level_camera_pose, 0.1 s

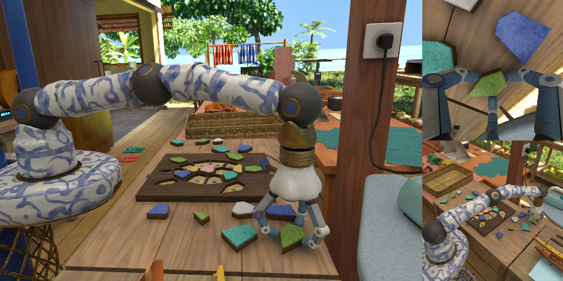R 142 340 486, -1 100 -1, 100 0 -5, 52, tips 0 -34 135, 30 17 135, -30 17 135. Base. Camera 348, -1 28 96, 100 4 0
R536585371499600499600500495052t500500500i500500500m500500500 B500500500

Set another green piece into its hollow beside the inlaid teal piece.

R536585371499600499600501495046t500502498i496497497m504498498
